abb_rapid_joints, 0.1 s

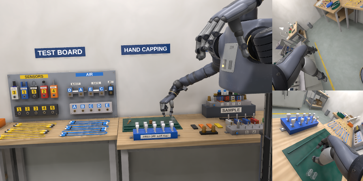R joints -51 60 32 77 124 -54 -79, 277 -585 70, 2 16 -99, 91 41 8, 19, tips 15 23 125, 15 71 125, 7 44 75, -10 40 66, -22 39 60. L joints 68 122 -30 139 112 -74 29, 292 365 485, 0 0 -100, -100 0 0, 96, tips 15 12 123, 21 -106 124, 4 -106 125, -13 -107 122, -28 -104 102. Torso joints 807. Base. Camera 539 986 505, -4 -99 -17, -100 4 -4
T_ROB_R: MoveAbsJ [-51.4,59.6,32.1,76.8,124.2,-54.2,-78.7], vmax, fine, tool0;
T_ROB_R: g_MoveTo 18.9;
T_ROB_R: Set_thumb [15.3,23.2,124.7];
T_ROB_R: Set_index [15.5,70.5,125.1];
T_ROB_R: Set_middle [6.5,43.7,74.6];
T_ROB_R: Set_ring [-9.6,40.1,66.0];
T_ROB_R: Set_little [-21.6,38.9,59.9];
T_ROB_L: MoveAbsJ [68.0,121.9,-29.6,138.9,112.3,-73.6,29.2], vmax, fine, tool0;
T_ROB_L: g_MoveTo 96.0;
T_ROB_L: Set_thumb [15.0,12.0,123.1];
T_ROB_L: Set_index [21.1,-105.7,124.2];
T_ROB_L: Set_middle [4.0,-106.2,125.3];
T_ROB_L: Set_ring [-12.6,-106.9,121.5];
T_ROB_L: Set_little [-28.2,-104.4,102.2];
Set_torso [807.3];
Set_base [0.0,0.0,0.0];

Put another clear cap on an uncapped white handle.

T_ROB_R: MoveAbsJ [-52.9,56.4,35.4,74.4,122.1,-53.9,-72.7], vmax, fine, tool0;
T_ROB_R: g_MoveTo 18.4;
T_ROB_R: Set_thumb [15.4,22.5,124.7];
T_ROB_R: Set_index [15.4,70.6,125.0];
T_ROB_R: Set_middle [6.5,43.7,74.7];
T_ROB_R: Set_ring [-9.6,40.0,66.0];
T_ROB_R: Set_little [-20.6,38.6,59.1];
T_ROB_L: MoveAbsJ [67.9,121.8,-29.3,138.8,112.4,-73.7,29.3], vmax, fine, tool0;
Set_torso [806.1];
